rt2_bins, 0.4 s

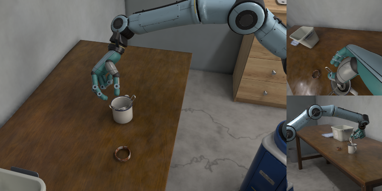R 681 664 147, -75 11 -65, 39 87 -31, 30, tips 18 31 148, 28 79 149, 7 80 149, -12 48 74, -26 47 67. Camera 15 902 741, 65 -38 -66, -51 -86 -1

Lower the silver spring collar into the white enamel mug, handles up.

0 146 126 164 128 128 128 159 128 127 128 128 130 128 128 130 128 128 128 130 128 128 129
